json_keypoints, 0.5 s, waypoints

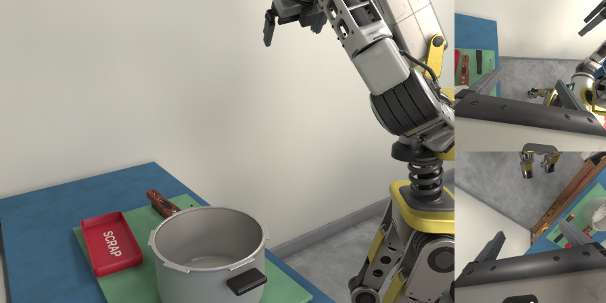R 302 -161 559, 0 0 -100, 0 100 0, 110. L 371 185 562, 18 -74 -65, -91 -38 18, 110. Base. Camera 378 1065 611, 16 -92 -35, -99 -16 -3
{"right": {"points": [301.7, -161.5, 678.9, 301.6, -226.0, 558.7, 301.9, -96.0, 559.2]}, "left": {"points": [349.8, 274.1, 639.8, 312.2, 160.5, 574.2, 430.3, 209.5, 550.6]}, "base": [0.0, 0.0, 0.000]}

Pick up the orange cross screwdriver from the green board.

{"right": {"points": [301.5, -160.9, 679.7, 301.4, -225.5, 559.5, 301.6, -95.5, 559.9]}, "left": {"points": [349.1, 274.6, 640.0, 311.6, 160.9, 574.4, 429.7, 210.0, 550.8]}, "base": [82.5, 0.3, 0.003]}
